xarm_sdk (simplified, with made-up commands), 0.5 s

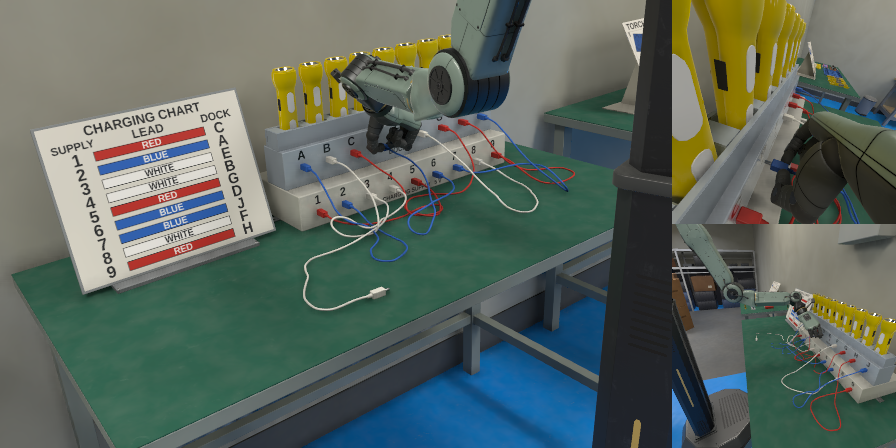R 613 -340 118, 38 -11 -92, -28 -96 0, 1, tips 23 41 129, 25 68 131, 8 54 76, -13 52 67. Base. Camera -315 828 599, 63 -67 -40, -75 -66 -7
arm.set_servo_cartesian([613.4, -340.3, 118.4, -180.0, -23.0, -16.4])
arm.set_gripper_position(4)
arm.move_thumb(22.6, 41.2, 128.8)
arm.move_index(25.2, 67.6, 131.1)
arm.move_middle(8.0, 54.0, 76.2)
arm.move_ring(-13.5, 51.9, 67.4)
base.move(0.0, 0.0, 0.0)

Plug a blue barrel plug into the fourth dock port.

arm.set_servo_cartesian([619.3, -338.7, 118.7, -180.0, -23.0, -16.4])
arm.set_gripper_position(0)
arm.move_thumb(26.9, 62.4, 117.5)
arm.move_index(28.5, 47.8, 118.3)
arm.move_middle(8.0, 53.3, 76.7)
arm.move_ring(-13.4, 52.0, 67.4)
base.move(-0.2, 0.0, 0.0)
